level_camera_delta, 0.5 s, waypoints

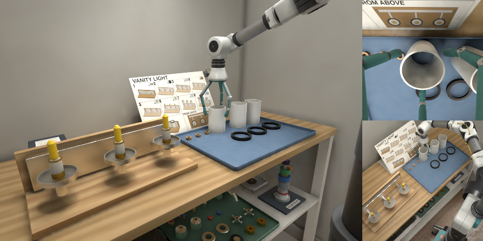R 159 273 985, 0 100 0, 100 0 9, 94, tips 0 -53 199, 46 27 200, -46 26 199. Base. Camera 369, -1 30 95, 100 3 0

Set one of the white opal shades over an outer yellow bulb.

R500500500500500500483t500510500i493495500m508495500 B500500500
